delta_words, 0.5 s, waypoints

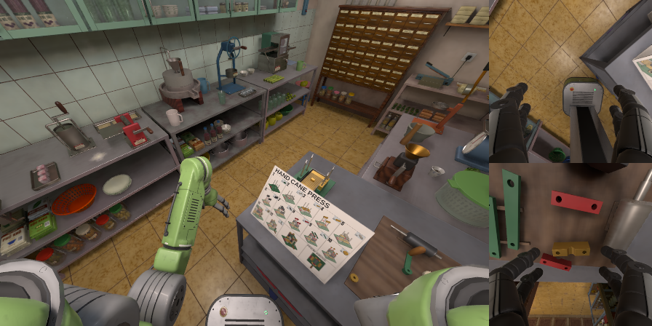R 826 670 -29, 21 96 -18, 66 0 75, 93, tips 18 -54 146, 18 55 147, -18 55 147, -18 -55 147. L -146 621 324, 0 100 0, 100 0 -1, 126, tips 18 74 147, 18 -74 147, -18 -74 147, -18 74 147. Base. Camera 756, 0 72 69, 100 0 0

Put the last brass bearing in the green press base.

R down 29 away 1 tipnear 1 open 1t500500500i500500500m500499500r500501500 L right 0 B500500500
